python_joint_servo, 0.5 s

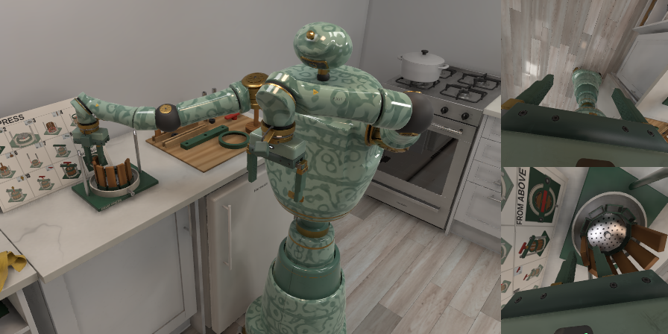R joints 81 27 75 45 74 117 42, 441 -664 114, 0 0 -100, -51 86 0, 32. L joints 130 23 -107 73 163 -121 89, 505 144 379, 0 0 -100, 0 -100 0, 110. Torso joints 395. Base. Camera 1154 562 894, -68 -51 -52, -61 79 2
right.servo_j([1.409, 0.464, 1.317, 0.778, 1.297, 2.046, 0.731])
right.gripper.move(0.032)
left.servo_j([2.273, 0.401, -1.862, 1.281, 2.850, -2.117, 1.562])
left.gripper.move(0.110)
torso.move(0.395)
base.move(0.000, 0.000, 0.000)

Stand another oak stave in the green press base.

right.servo_j([1.453, 0.449, 1.299, 0.842, 1.219, 2.118, 0.652])
left.servo_j([2.274, 0.402, -1.862, 1.282, 2.850, -2.117, 1.562])
